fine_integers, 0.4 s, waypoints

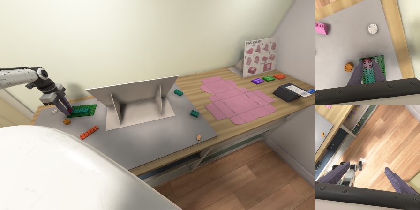R 330 -361 307, 0 0 -100, -16 -99 0, 128. L 258 749 36, 0 0 -100, 79 61 0, 30. Base. Head 30 46. Camera 140 40 563, 60 35 -72, 50 -87 0
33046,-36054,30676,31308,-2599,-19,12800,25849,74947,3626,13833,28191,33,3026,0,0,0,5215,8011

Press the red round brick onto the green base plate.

33058,-36028,30677,31304,-2599,-23,12800,25847,74958,1913,13836,28198,15,0,0,-3,-2,5197,8009
